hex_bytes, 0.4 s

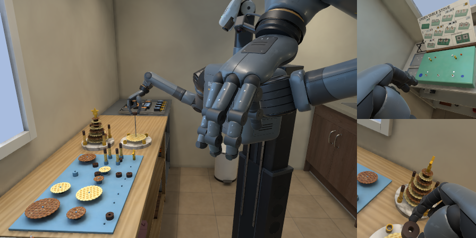R -260 395 1384, 4 94 -32, -100 4 -3, 12, tips 17 26 123, 25 64 125, 6 45 63, -14 43 56. L 84 120 325, 0 100 0, 73 0 69, 96, tips 17 13 122, 29 -106 123, 6 -107 125, -18 -107 121. Base. Camera 596, 0 30 95, 100 -1 0

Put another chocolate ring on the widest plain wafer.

7B28098CF800800800FFF800800800800800800800800800800800800800800800800800800000800800800800800800800800800800800800800800800
